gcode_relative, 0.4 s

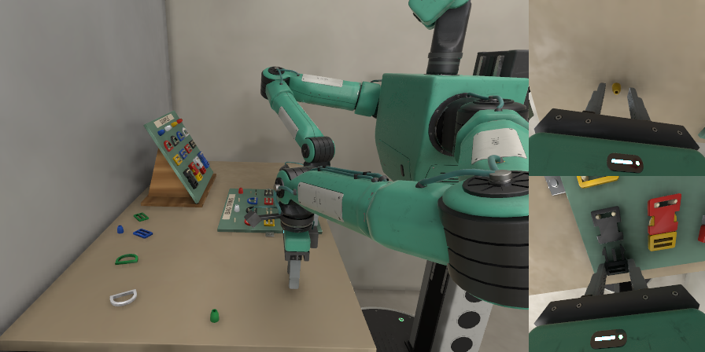R 347 -6 29, 0 0 -100, 0 -100 0, 37. L 427 268 26, 0 0 -100, 0 -100 0, 39. Base. Camera 493 850 453, 0 -95 -33, -100 -1 2

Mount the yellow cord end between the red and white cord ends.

T1 G91 G1 X9.8 Y0.3 Z-5.9 A0.0 B0.0 C0.0 S0.5
T2 G91 G1 X-0.3 Y-0.2 Z-10.5 A0.0 B0.0 C0.0 S0.4
